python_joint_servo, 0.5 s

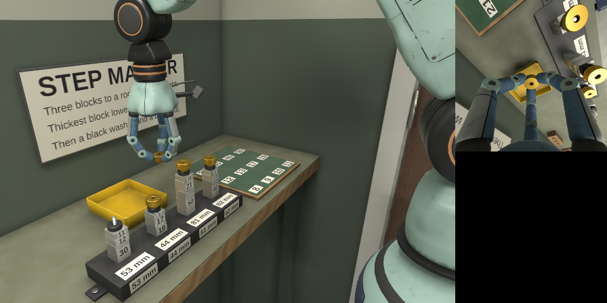R joints -11 19 101 -3 52 -107, 466 85 109, 1 -2 -100, -50 87 -2, 19, tips 0 -18 146, 16 9 146, -14 8 146. Torso joints 271. Base. Camera 12 482 354, 54 -75 -38, -82 -58 -1
arm.servo_j([-0.190, 0.333, 1.761, -0.058, 0.909, -1.865])
arm.gripper.move(0.019)
arm.move_thumb(0.000, -0.018, 0.146)
arm.move_index(0.016, 0.009, 0.146)
arm.move_middle(-0.014, 0.008, 0.146)
torso.move(0.271)
base.move(0.000, 0.000, 0.000)

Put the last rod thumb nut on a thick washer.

arm.servo_j([-0.438, 0.290, 1.765, -0.062, 1.008, -2.584])
arm.gripper.move(0.005)
arm.move_thumb(0.000, -0.007, 0.141)
arm.move_index(0.001, 0.000, 0.138)
arm.move_middle(0.000, 0.000, 0.138)
